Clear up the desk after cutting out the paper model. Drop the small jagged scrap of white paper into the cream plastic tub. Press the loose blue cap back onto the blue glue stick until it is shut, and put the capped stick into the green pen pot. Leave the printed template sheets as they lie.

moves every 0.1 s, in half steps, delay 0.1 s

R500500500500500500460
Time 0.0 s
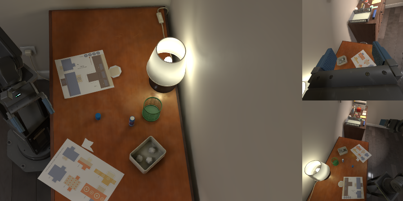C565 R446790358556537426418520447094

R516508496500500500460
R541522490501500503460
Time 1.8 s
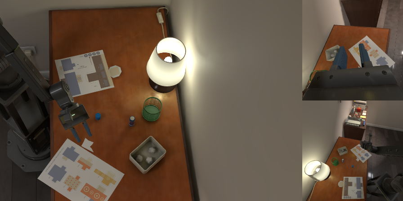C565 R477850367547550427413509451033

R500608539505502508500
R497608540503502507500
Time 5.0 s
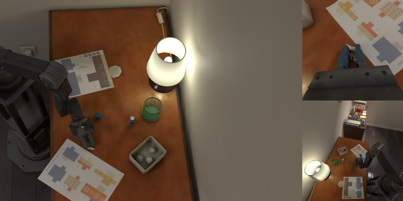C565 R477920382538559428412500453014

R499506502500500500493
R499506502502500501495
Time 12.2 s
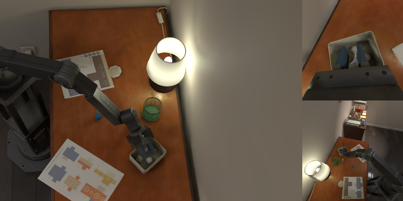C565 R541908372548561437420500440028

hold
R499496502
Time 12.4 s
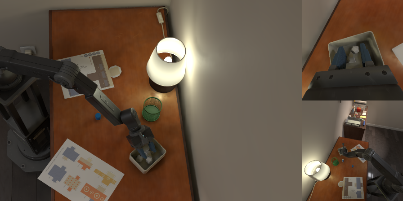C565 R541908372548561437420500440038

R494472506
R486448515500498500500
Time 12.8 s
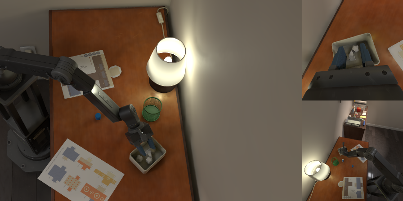C565 R538901374548561437421500439038

R431478557500494500500
R419498565500494500500
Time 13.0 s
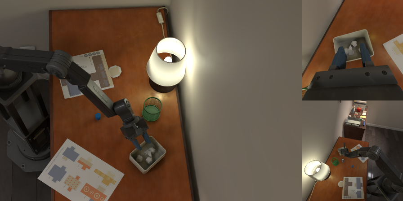C565 R532897379550561438422500437038

R414508570500494500500
R414508570501494498500
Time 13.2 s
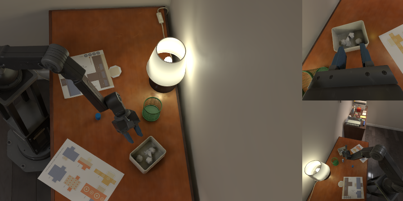C565 R523897386551561439424500435038

R412508569501494498500
R412508569500494500500
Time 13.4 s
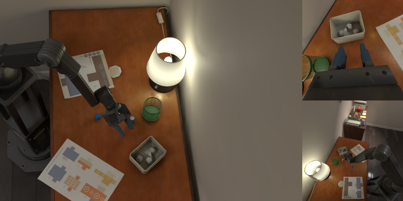C565 R514898394553560440425500434038

R412510569500494500500
R414510570500494500500
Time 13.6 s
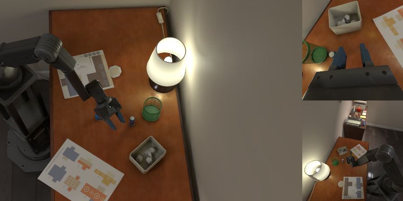C565 R505898401554560442427500432038

R414510570500494500500
R417514564500494500500
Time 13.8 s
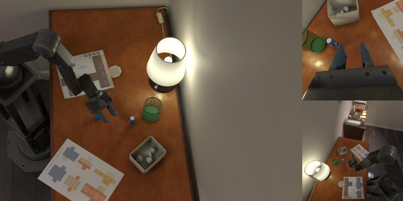C565 R496899408556560443428501430038

R431530552500496500500
R451544538500496500500
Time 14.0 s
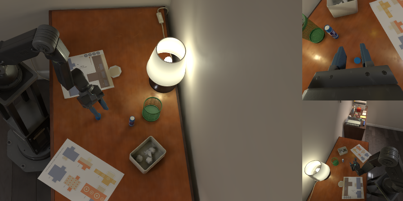C565 R487901415557560444430501429038

R473548521
R490542508500498500500
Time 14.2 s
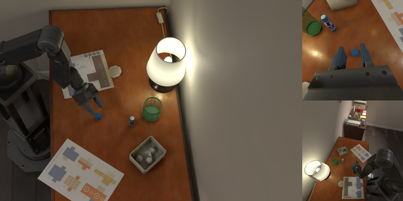C565 R483906419558560445431501428038

R499526502
R501510498
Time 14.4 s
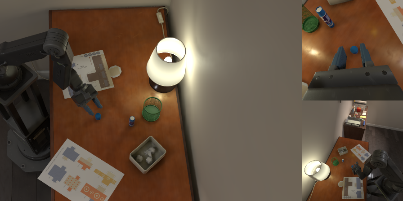C565 R482910419558560445431501428038

hold
hold
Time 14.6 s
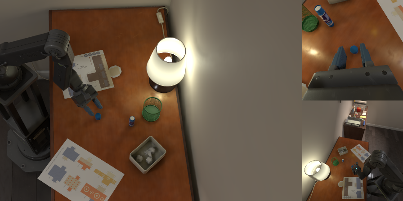C565 R482911419558560445431501428038

R512514488
R521528477499500502500
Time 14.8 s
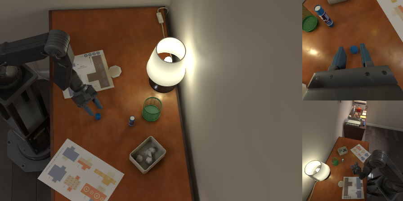C565 R483911419558560445431501427038

R520532479
R512528488
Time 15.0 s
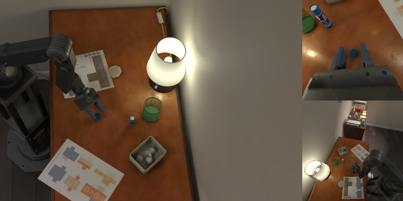C565 R485914416558560445431500428038

R505516496
R501506498
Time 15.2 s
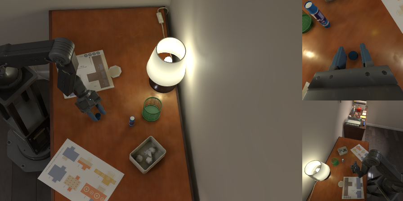C565 R486917415558560445431500428038

hold
hold
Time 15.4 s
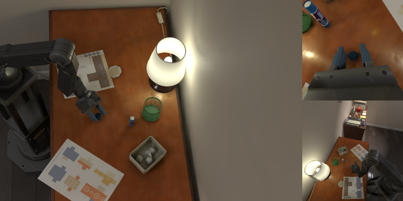C565 R486917415558560445431500428038

R500500500500500500462
hold
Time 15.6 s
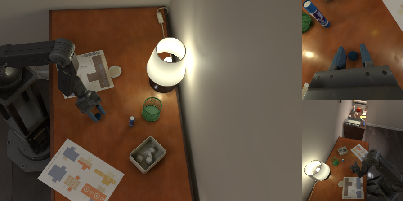C565 R486917415558560445431500428038

hold
hold
hold
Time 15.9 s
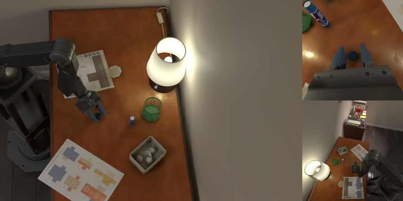C565 R486917415558560445431500428038

hold
hold
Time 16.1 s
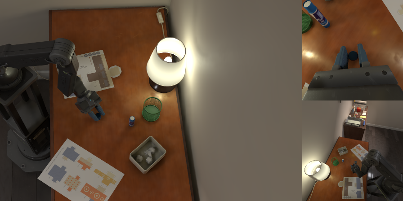C565 R486917415558560445431500428026

hold
R500494500
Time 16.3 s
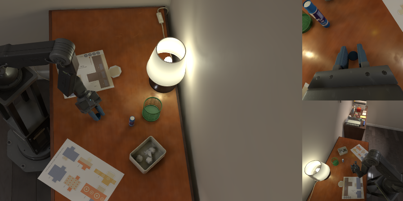C565 R486917415558560445431500428025

R502470501
R509444501
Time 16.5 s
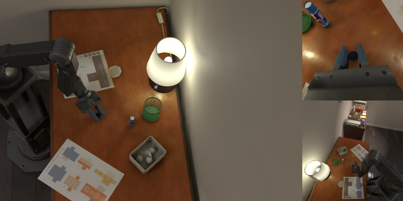C565 R486916415558560445431500428025

R529430501500498500500
R553428501
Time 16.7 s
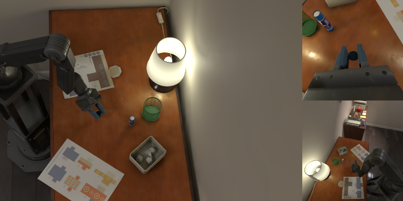C565 R488910415558560445431500427025

R580440503500498500500
R596456504
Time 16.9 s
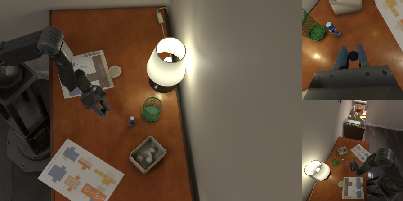C565 R494902415558560445432500427025

R595470501501496498500
R584478497
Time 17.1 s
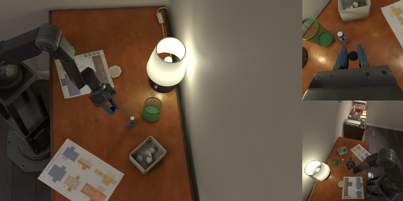C565 R505898415559560446432500426025

R564490490
R545500487
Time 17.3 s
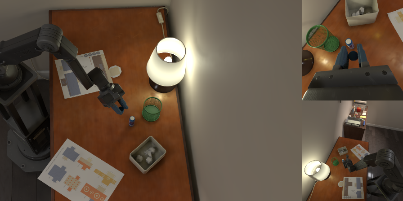C565 R513896415560560447433500426025

R522502490
R507500497
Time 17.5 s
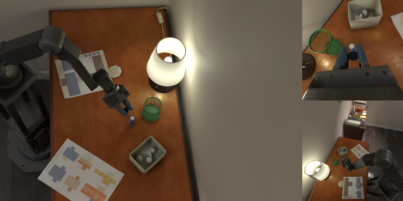C565 R517896413560560447433500426025

hold
hold
R504500500488500488500
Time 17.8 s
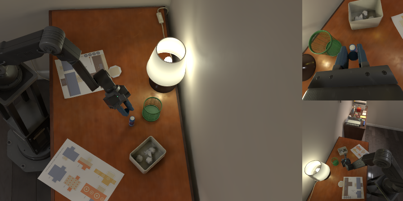C565 R517896413560560447433500426025

R507500500477500477500
R508502498474500470500
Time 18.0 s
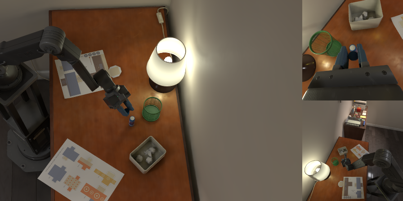C565 R518896413561557445433500426025

R511502497474498470500
R511504497474498470500
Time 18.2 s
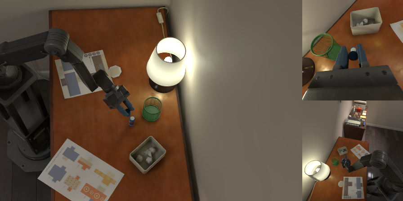C565 R518896413567544440433500426025

R508506495475500471500
R506506494485500482500
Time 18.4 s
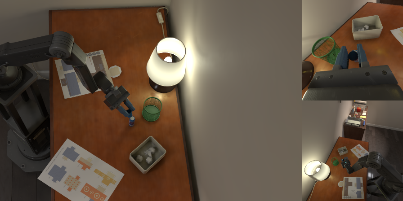C565 R520897413571531437434500425025

R510502492
R511500490
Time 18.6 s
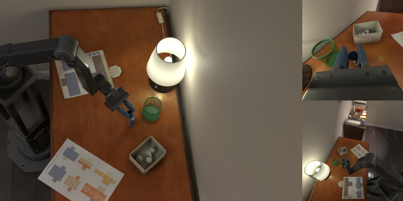C565 R520898412573521435434500425025

R508502491501500503500
R507504492509500512500
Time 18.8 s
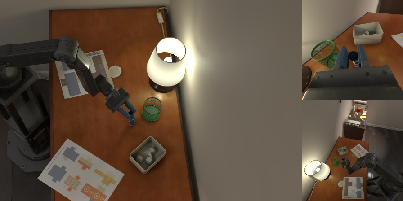C565 R521897411573521435434500425025

R509504493519500523500
R510502492526500527500
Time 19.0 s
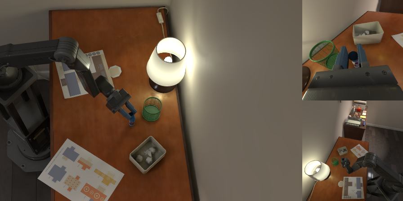C565 R522898410573525436434500425025

R507504492527502528500
R506506494525502529500
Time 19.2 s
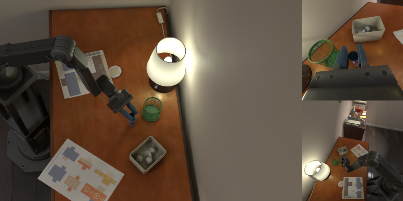C565 R523898409569537439434500425025

R505508496523500528500
R503508499516498519500
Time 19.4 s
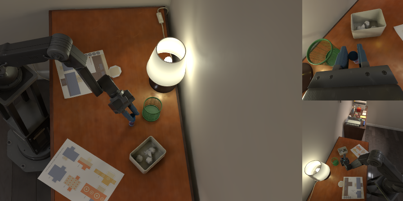C565 R524899409564550442433500426025

R499510502508500510500
hold
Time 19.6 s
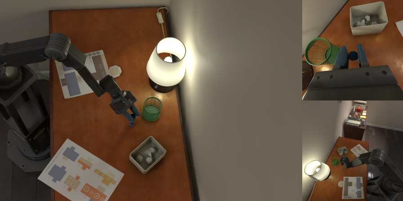C565 R524900409560559446434500425025

hold
R500500500
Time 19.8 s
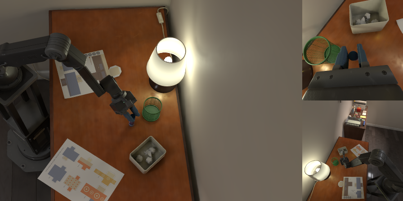C565 R524901409559560447433500426025

hold
hold
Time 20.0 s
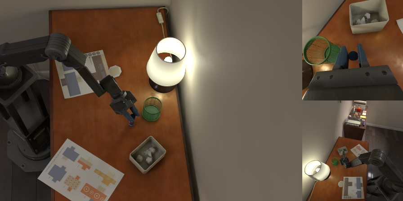C565 R524901409559560446433500426025

R500506500
R500510500
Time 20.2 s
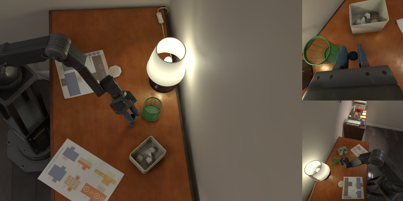C565 R524901409559560446433500426025

R500512500
R498512499
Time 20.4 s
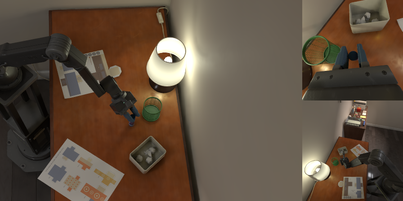C565 R524902409560560446433500426025

R497516501
R497520501
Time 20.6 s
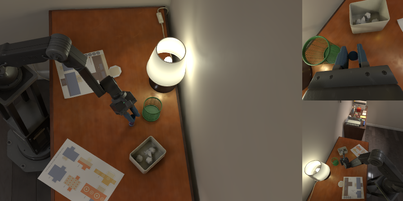C565 R524902409560559446433500426025

R496526500
R496528500
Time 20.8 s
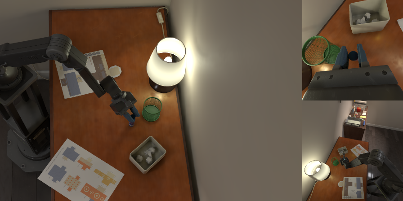C565 R524902409560559446433500426025

R495534501
R500500500500500500500
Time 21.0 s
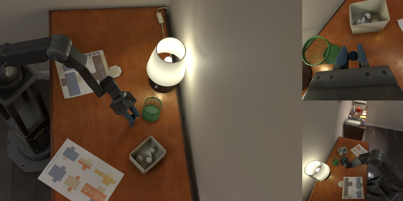C565 R524902409560558446433500426025

R497500501502500504500
R501500498
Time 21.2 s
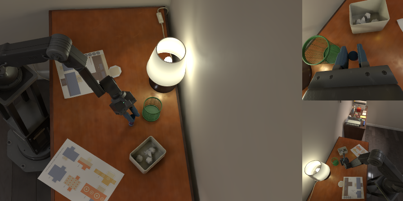C565 R524902409560558446433500426025

hold
hold
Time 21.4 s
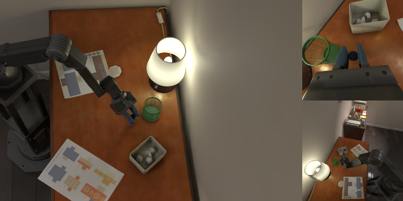C565 R524902409560560446433500426025

hold
R499474502502498501500
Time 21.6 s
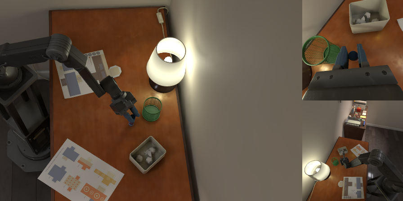C565 R524902409560560446433500426025

R501446505
R509422517500496500500
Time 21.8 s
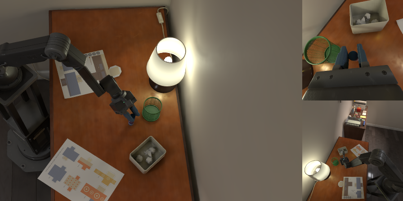C565 R524898409560560447434500425025

R515414533500492500500
R525418552500490500500
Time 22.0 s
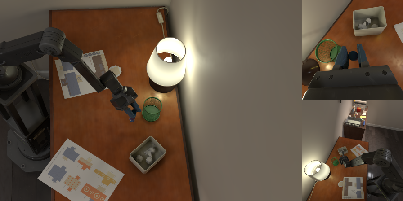C565 R525890411561560448435500424025

R533432566500488500500
R533450569500490500500
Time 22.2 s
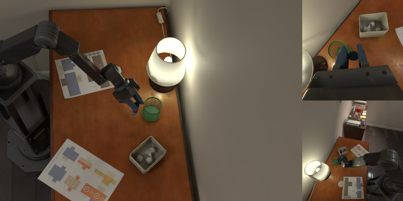C565 R528882417563560451438500421025

R532464563500492500500
R529476548501494498500
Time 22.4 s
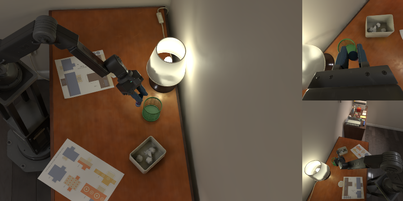C565 R531877424564561453441500419025

R524486531501496498500
R514494515500498500500
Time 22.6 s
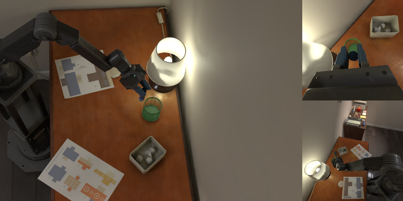C565 R534875429565560454442501418025

hold
hold
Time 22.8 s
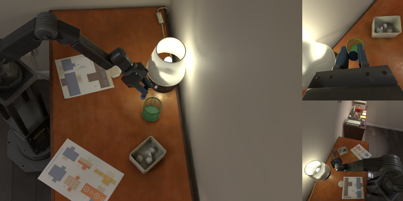C565 R536874430565560455443500418025

hold
R523502481
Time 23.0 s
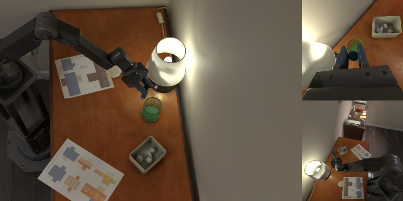C565 R536874430566560455443500418025

R546506467
R554524460
